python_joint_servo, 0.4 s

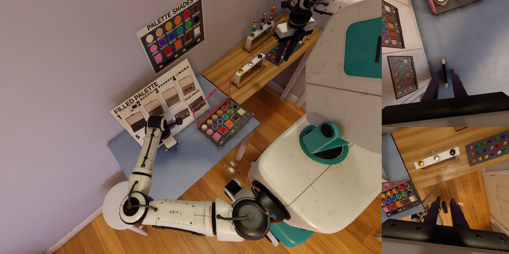R joints 119 67 -98 108 -73 104 -114, 400 -340 231, 0 0 -100, -41 -91 0, 30. L joints 82 51 -91 96 84 -83 -47, 481 274 18, 0 0 -100, -100 4 0, 30. Torso joints 280. Base. Camera 115 289 857, 41 -16 -90, -60 -79 -13
right.servo_j([2.084, 1.174, -1.715, 1.880, -1.274, 1.822, -1.984])
right.gripper.move(0.030)
left.servo_j([1.424, 0.898, -1.580, 1.679, 1.467, -1.456, -0.823])
left.gripper.move(0.030)
torso.move(0.280)
base.move(0.000, 0.000, 0.000)

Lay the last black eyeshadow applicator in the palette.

left.gripper.move(0.008)
